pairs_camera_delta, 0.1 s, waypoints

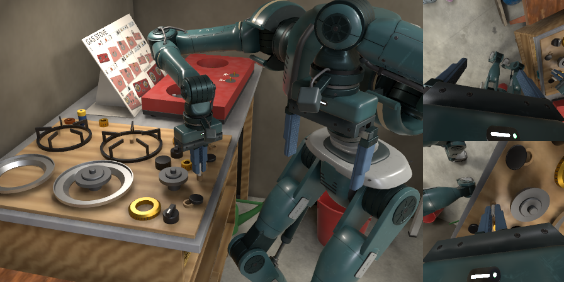R -31 66 992, 0 88 48, -84 27 -48, 8. L 167 33 597, 0 87 48, -64 -37 67, 110. Base. Camera 586, 0 -88 -48

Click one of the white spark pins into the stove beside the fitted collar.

R: position x=-1 y=-14 z=-6 rotation rx=-0.3 ry=+0.1 rz=+0.3 grip=-8 | L: position x=+0 y=+0 z=+0 rotation rx=-0.1 ry=+0.2 rz=+0.0
